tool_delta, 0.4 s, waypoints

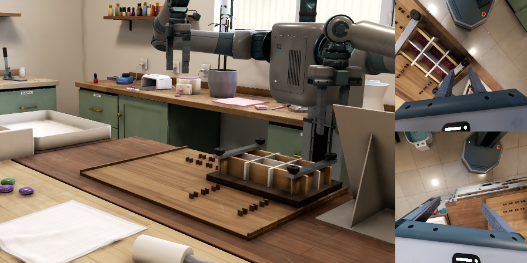R -73 151 1836, 0 100 0, 46 0 -89, 128. L 353 251 1239, 0 100 0, 99 0 17, 42. Base. Camera 425, 1 21 98, 100 -3 0

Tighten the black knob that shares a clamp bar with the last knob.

R500500500500500500500 L473464478500500382500
